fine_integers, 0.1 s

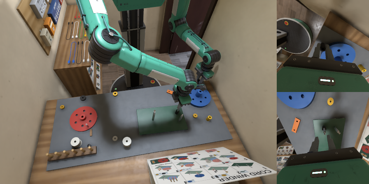R 536 113 127, 1 2 -100, 100 1 1, 29. L 369 349 56, 0 0 -100, 98 22 1, 18. Base. Camera 878 -198 851, -54 14 -83, 24 97 0
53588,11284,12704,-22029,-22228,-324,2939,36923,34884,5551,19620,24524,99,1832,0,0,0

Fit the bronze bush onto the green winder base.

51304,7792,12641,-21733,-21975,-803,5039,39194,32668,8175,20836,23529,35,45,-11,13,2
